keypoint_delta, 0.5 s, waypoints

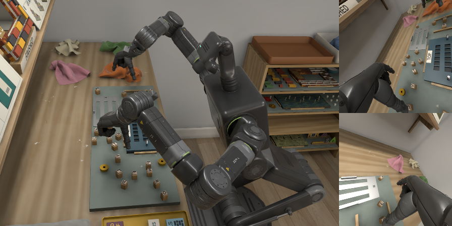R -142 752 1321, 0 100 0, -82 0 57, 72, tips 15 -12 123, 16 106 124, 6 44 75, -10 40 67, -22 39 60. L -124 752 876, 0 100 0, 82 0 -57, 67, tips 15 10 124, 15 -100 125, 6 -44 75, -10 -40 66, -21 -39 60. Base. Camera 894, 5 58 81, 100 -8 0

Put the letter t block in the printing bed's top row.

R500500500496500503504500498t500500500i500500500m500500500r500500500l501500501 L495506530471500516530500484t500477501i500526500m501500501r500499500l499500500 B500500500
